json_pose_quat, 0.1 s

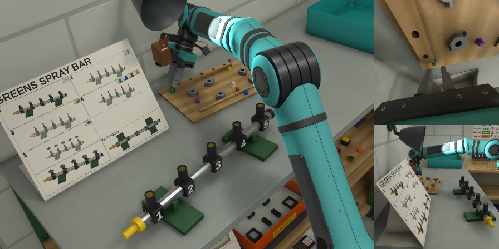R 964 -21 53, -4 49 -87, -100 -8 0, 23. Base. Camera -133 446 782, 72 -33 -61, -49 -87 -10
{"arm": {"position": [0.964, -0.021, 0.053], "rotation": [0.171, -0.711, 0.656, 0.189], "gripper": 0.023}, "base": [0.000, 0.000, 0.000]}

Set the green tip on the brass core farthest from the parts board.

{"arm": {"position": [0.969, -0.020, 0.049], "rotation": [0.177, -0.710, 0.655, 0.189]}}
